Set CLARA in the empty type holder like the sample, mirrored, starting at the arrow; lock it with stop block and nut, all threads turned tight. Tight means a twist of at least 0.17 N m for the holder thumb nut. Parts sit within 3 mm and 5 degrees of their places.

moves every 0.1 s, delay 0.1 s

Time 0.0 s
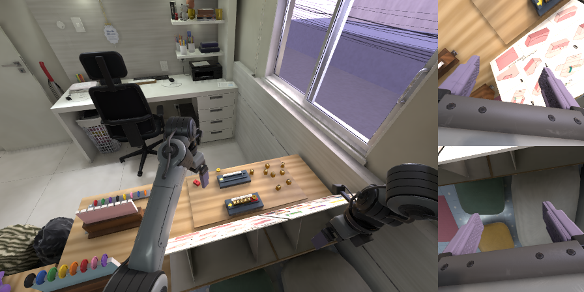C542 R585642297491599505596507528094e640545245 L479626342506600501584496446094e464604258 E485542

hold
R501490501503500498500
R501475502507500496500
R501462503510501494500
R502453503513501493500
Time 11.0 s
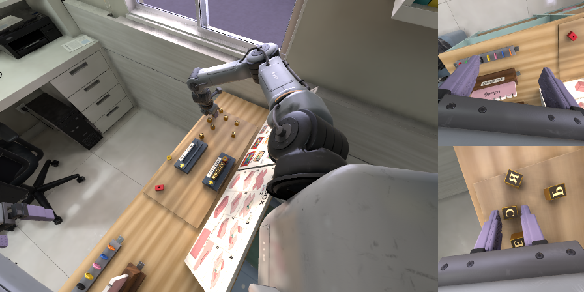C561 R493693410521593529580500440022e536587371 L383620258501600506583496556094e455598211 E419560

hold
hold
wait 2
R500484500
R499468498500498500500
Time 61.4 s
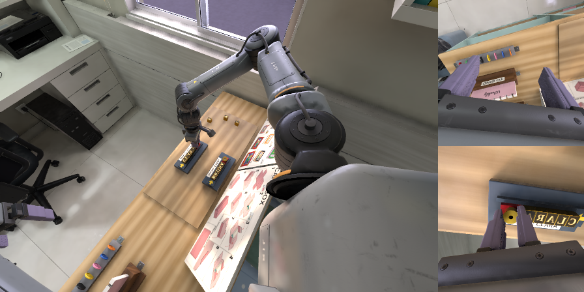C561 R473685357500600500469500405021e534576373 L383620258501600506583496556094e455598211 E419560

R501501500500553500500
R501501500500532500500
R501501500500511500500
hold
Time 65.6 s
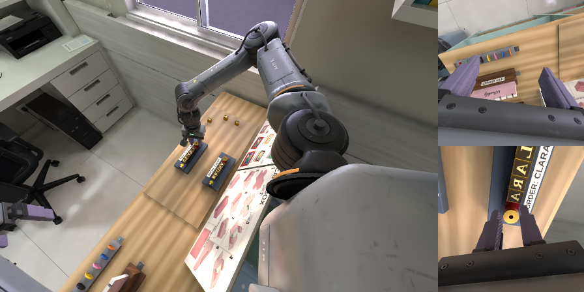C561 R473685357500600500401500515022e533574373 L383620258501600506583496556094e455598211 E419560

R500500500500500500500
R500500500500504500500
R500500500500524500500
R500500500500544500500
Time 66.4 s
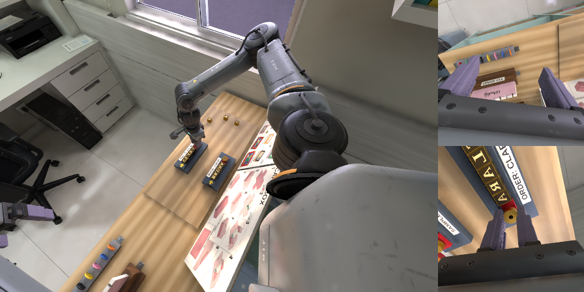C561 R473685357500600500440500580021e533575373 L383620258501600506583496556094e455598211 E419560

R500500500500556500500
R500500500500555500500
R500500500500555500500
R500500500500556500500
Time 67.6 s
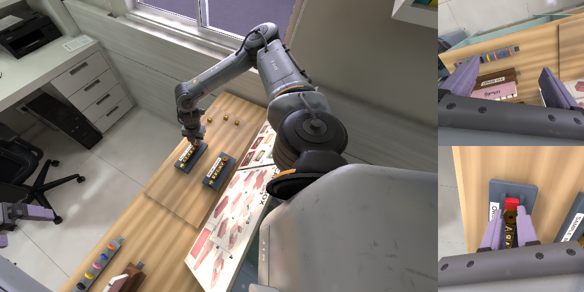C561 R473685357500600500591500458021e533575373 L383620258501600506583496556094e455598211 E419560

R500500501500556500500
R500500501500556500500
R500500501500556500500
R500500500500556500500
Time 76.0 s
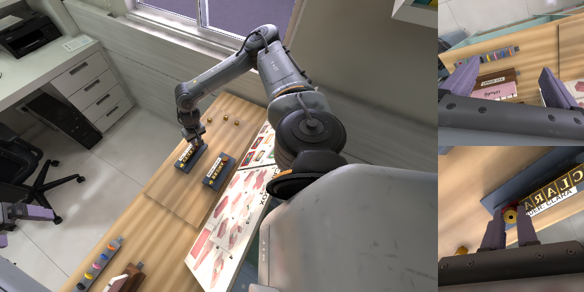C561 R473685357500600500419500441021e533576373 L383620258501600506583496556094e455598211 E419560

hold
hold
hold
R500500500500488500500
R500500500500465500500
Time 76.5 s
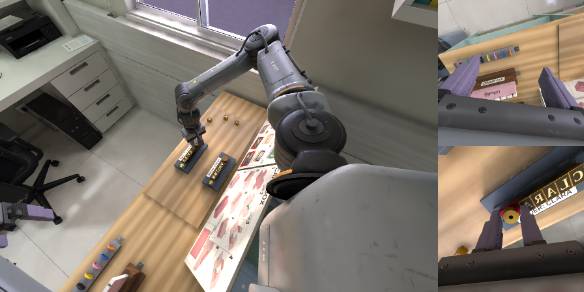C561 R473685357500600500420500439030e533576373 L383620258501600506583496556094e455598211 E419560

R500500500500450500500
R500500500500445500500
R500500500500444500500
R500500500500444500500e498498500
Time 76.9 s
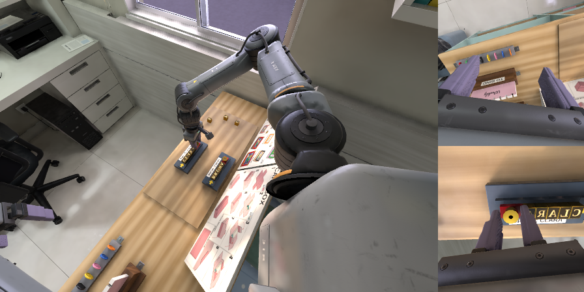C561 R473685357500600500472500404030e533576373 L383620258501600506583496556094e455598211 E419560

R501500501500445500500
R500499500500444500500
R501500500500444500500
R500500500500445500500
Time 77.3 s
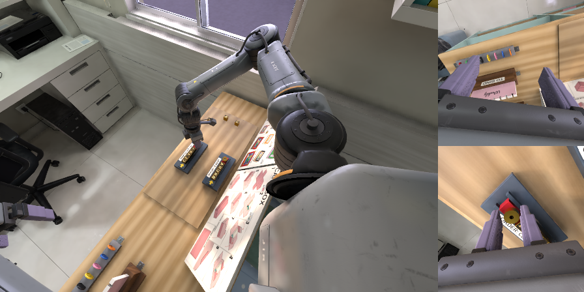C561 R474685357500600500554500416030e533576373 L383620258501600506583496556094e455598211 E419560

R500500500500445500500
R499500500500444500500e498496501
R500500500500444500500
R499499500500445500500
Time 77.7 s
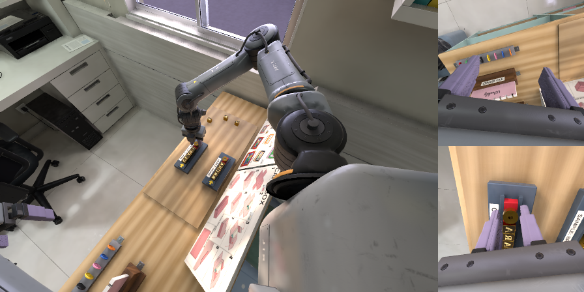C561 R473685357500600500600500495030e533575373 L383620258501600506583496556094e455598211 E419560

R501500500500445500500
R500500500500444500500
R500500500500444500500
R500500500500444501500
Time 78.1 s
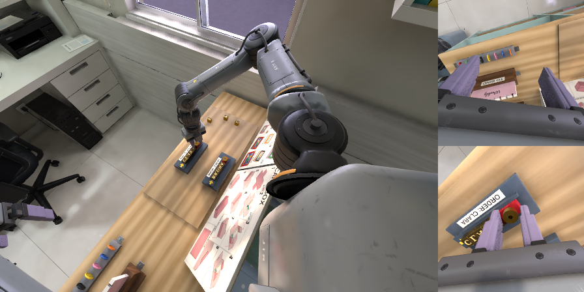C561 R474685357501600500578500563030e533575373 L383620258501600506583496556094e455598211 E419560

R500500500500445501500
R500500500500444500500e498496501
R500500500500444500500
R499499500500445500500
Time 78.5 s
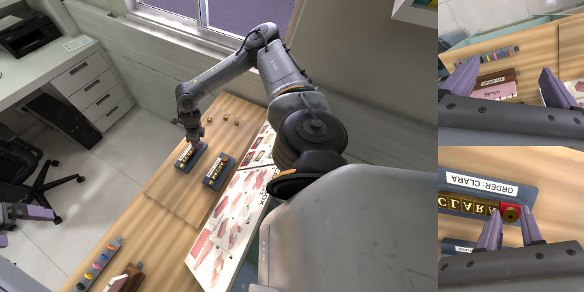C561 R474685357500600500504500600030e533575373 L383620258501600506583496556094e455598211 E419560

R501500500501445500500
R500500500500444500500
R500500500500444500500
R500500500500445500500
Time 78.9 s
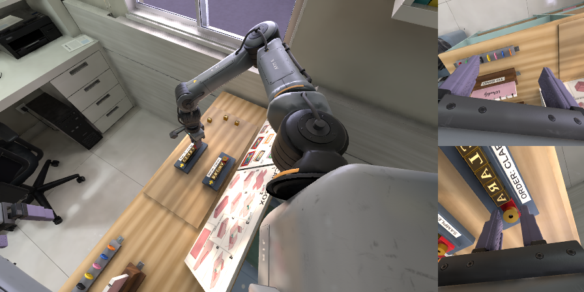C561 R474685357500600500428500569030e533574373 L383620258501600506583496556094e455598211 E419560

R500500500500457500470
R500500500500479500500
hold
hold
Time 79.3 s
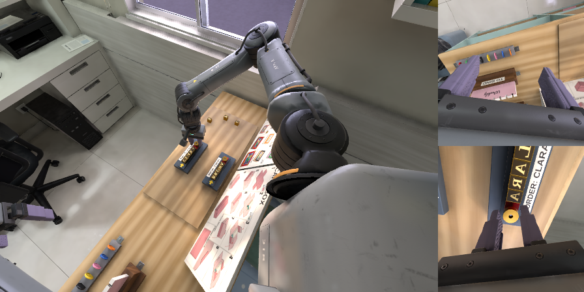C561 R473685357500600500401500516030e533574373 L383620258501600506583496556094e455598211 E419560

hold
hold
R500500500500513500500
R500500500500535500500
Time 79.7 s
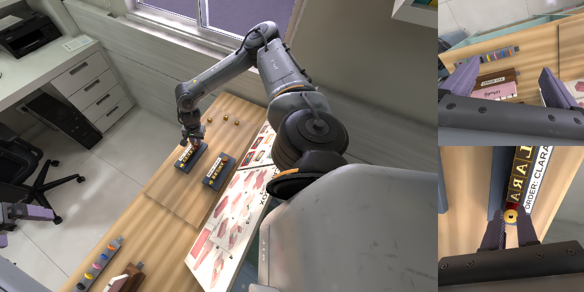C561 R473685357500600500401500516021e533574373 L383620258501600506583496556094e455598211 E419560

R500500500500550500500e497499500
R500500500500555500500
R500500500500556500500
R500500500500556500500
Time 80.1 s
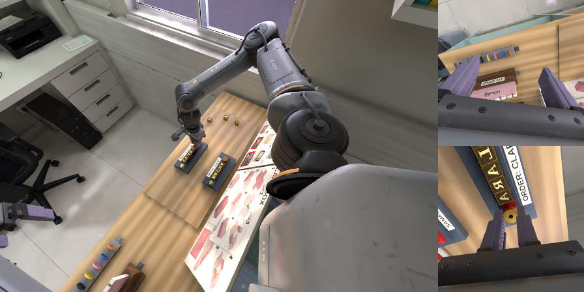C561 R474685357500600500432500573021e533574373 L383620258501600506583496556094e455598211 E419560

R500500500500556500500
R500500500500556500500
R500500500500556500500
R500500500500555500500
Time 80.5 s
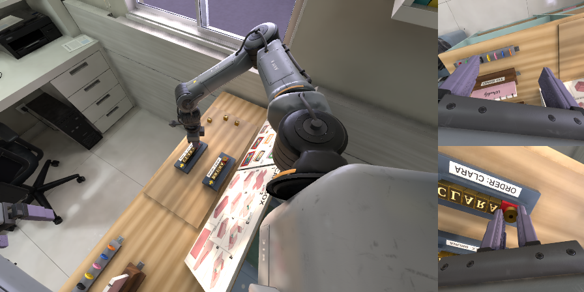C561 R474685357500600500510500599021e533575373 L383620258501600506583496556094e455598211 E419560

R500500501500556500500e499497501
R500500501500556500500
R500500501500556500500
R500500501500556501500
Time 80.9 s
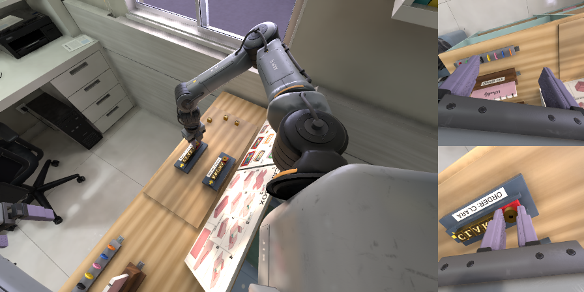C561 R474685357500600500581500559021e533575373 L383620258501600506583496556094e455598211 E419560

R500500501500555501500
R500500501500556500500
R500500501500556500500
R500500501500556500500
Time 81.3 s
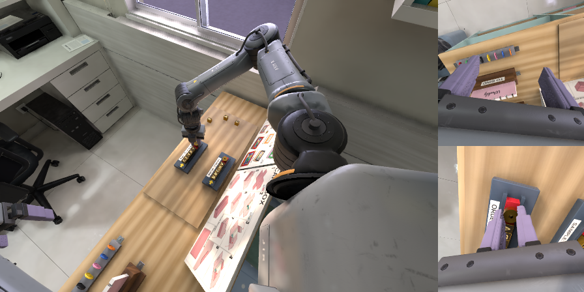C561 R473685357500600500598500478021e533576373 L383620258501600506583496556094e455598211 E419560

R500500501500556500500
R500500501500556500500
R501500501500555500500e498499500
R501500501500556500500
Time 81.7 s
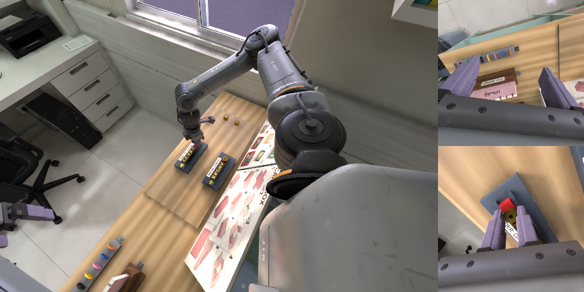C561 R473685357500600500548500412021e533576373 L383620258501600506583496556094e455598211 E419560

R501500501500556500500
R501500500500556500500
R501500500500556500500
R501500500500555500500
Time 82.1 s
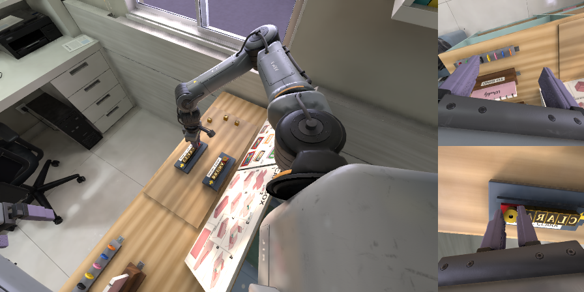C561 R473685357500600500466500406021e533576373 L383620258501600506583496556094e455598211 E419560

R501500500500543500500
R501500500500521500500
hold
hold
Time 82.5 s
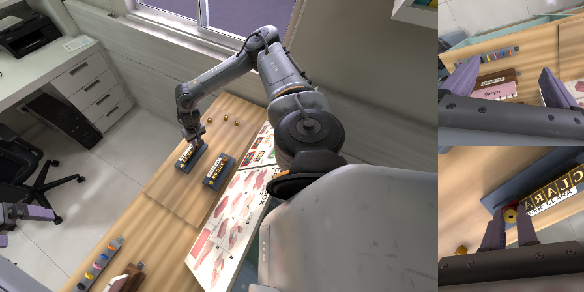C561 R473685357500600500419500442021e534577373 L383620258501600506583496556094e455598211 E419560

R500500500500500500510
R500500500500500500509
hold
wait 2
R500500500
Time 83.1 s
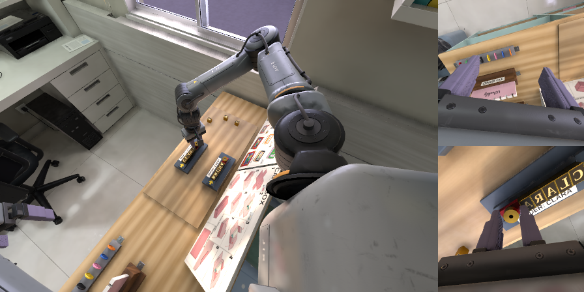C561 R473685357500600500418500442030e534577373 L383620258501600506583496556094e455598211 E419560

R500500500500496500500
R500500500500476500500
R500500500500455500500e499496501
R500500500500445500500
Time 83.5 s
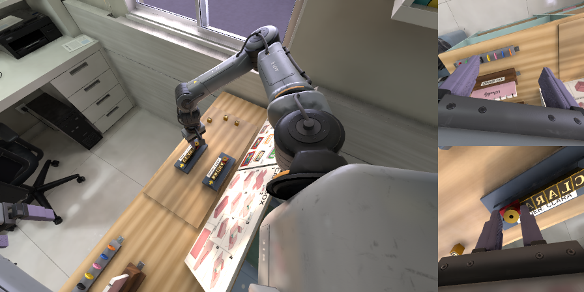C561 R474685357500600500435500424030e533576373 L383620258501600506583496556094e455598211 E419560

R499499500500443500500
R500500499500444500500
R500500500500444500500
R500500500500443500500
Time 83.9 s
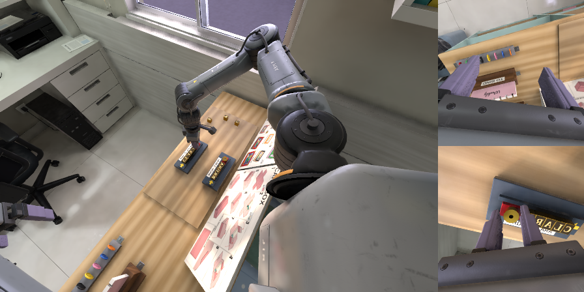C561 R473685357500600500504500400030e533576373 L383620258501600506583496556094e455598211 E419560

R500500500500444500500
R500500500500444500500
R500500500500444500500e498496501
R500500500500444500500
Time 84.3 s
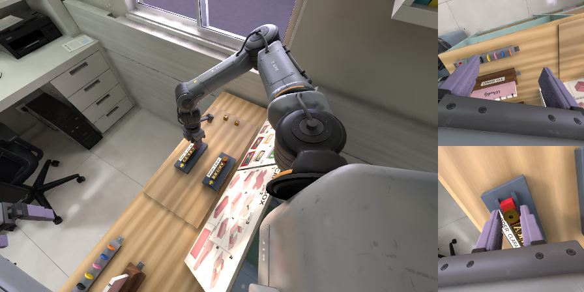C561 R473685357500600500578500438030e534576373 L383620258501600506583496556094e455598211 E419560

R499499500500444500500
R501500500501443500500
R501500500500443500500
R501500500500444500500
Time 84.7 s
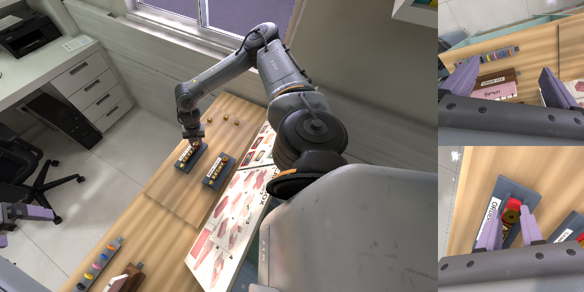C561 R473685357500600500598500519030e533575373 L383620258501600506583496556094e455598211 E419560

R500500500500444500500
R499500500500444500500
R499500500500443500500
R500500500500443500500e499495501
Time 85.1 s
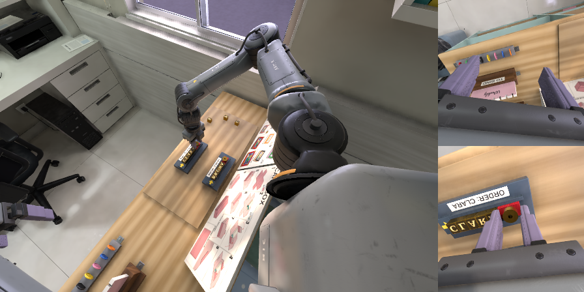C561 R473685357500600500541500591030e533575373 L383620258501600506583496556094e455598211 E419560

R500500500500444500500
R499499500500444500500
R501500500500448500470
R501500500500467500500
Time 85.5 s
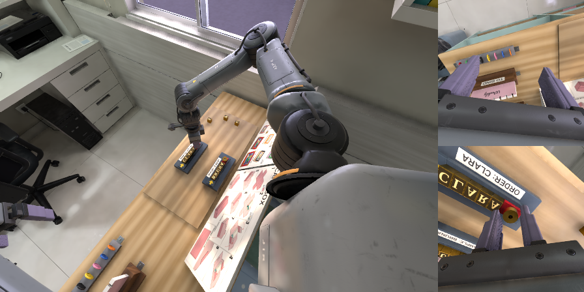C561 R473685357500600500458500591030e533574373 L383620258501600506583496556094e455598211 E419560

hold
hold
hold
hold
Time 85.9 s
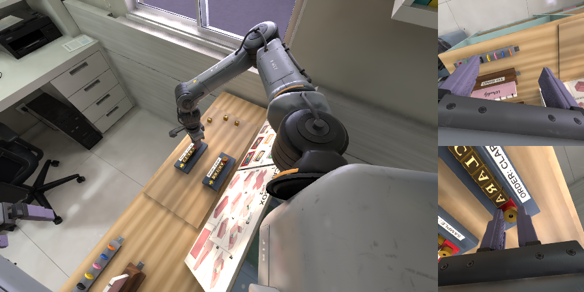C561 R474685357500600500442500581021e533574373 L383620258501600506583496556094e455598211 E419560

R500500500500504500500
R500500500500522500500
R500500500500542500500
R500500500500551500500
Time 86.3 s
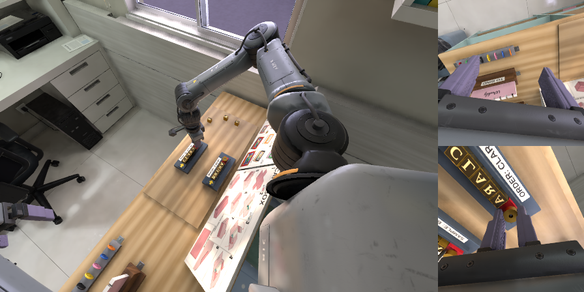C561 R474685357500600500454500589021e533575373 L383620258501600506583496556094e455598211 E419560

R500500500500553500500
R500500500500553500500
R500500500500554500500
R500500501500554500500e499497501
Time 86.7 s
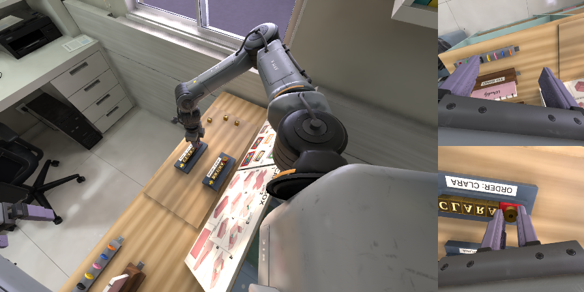C561 R474685357500600500540500592021e533575373 L383620258501600506583496556094e455598211 E419560

R500500501500553500500
R500500501500553500500
R500500501500553500500
R500500501500553500500
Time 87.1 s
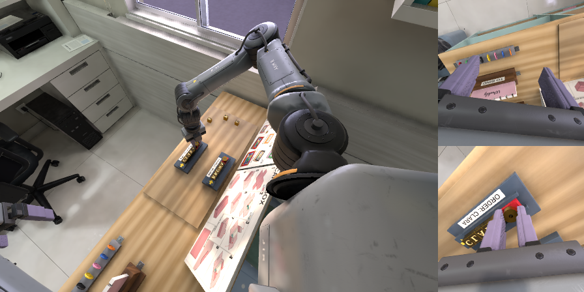C561 R473685357500600500594500534021e533575373 L383620258501600506583496556094e455598211 E419560

R500500501500553500500
R500500501500553500500
R500500501500554500500
R500500501500554500500
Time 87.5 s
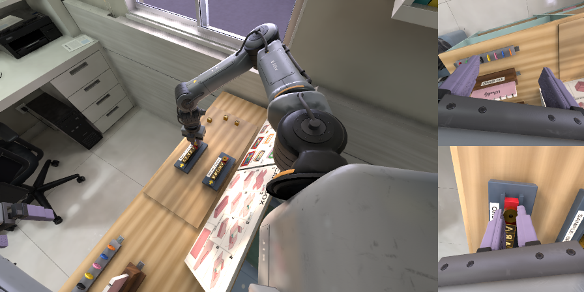C561 R473685357500600500594500465021e533576373 L383620258501600506583496556094e455598211 E419560

R501500501500553500500
R501500501500553500500
R501500501500553500500e498499500
R501500501500553500500
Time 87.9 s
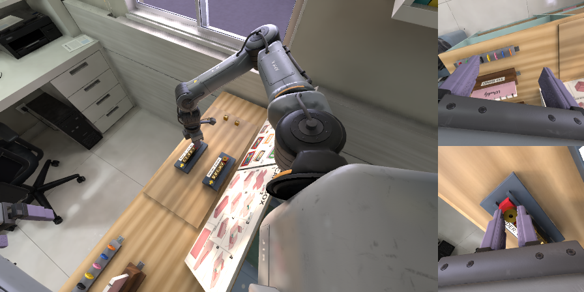C561 R473685357500600500530500405021e534576373 L383620258501600506583496556094e455598211 E419560

R501500500500550500500
R501500500500532500500
hold
R499500501
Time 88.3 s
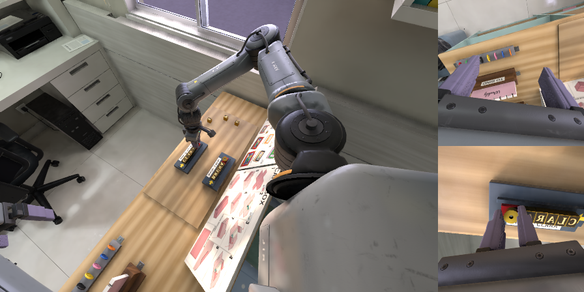C561 R474685357500600500475500403022e534576373 L383620258501600506583496556094e455598211 E419560

R499500501500501500500
R499500501500501500510
hold
hold
hold
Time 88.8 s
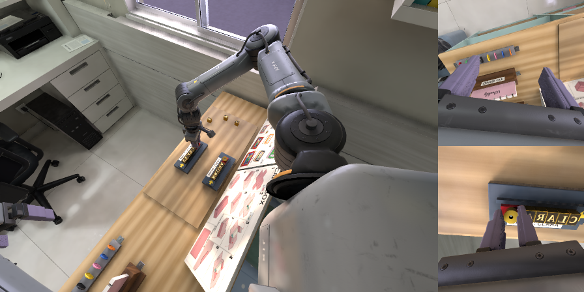C561 R474685357500600500473500404030e534576373 L383620258501600506583496556094e455598211 E419560

hold
hold
R500499499
R500490500
R500479500501499500500
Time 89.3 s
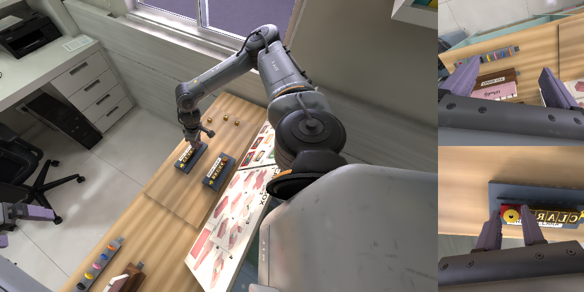C561 R474685357500600500473500404032e534576373 L383620258501600506583496556094e455598211 E419560

R500468501503496501500
R499462502507491503528
R498458503512483506500
R497456504516476509500
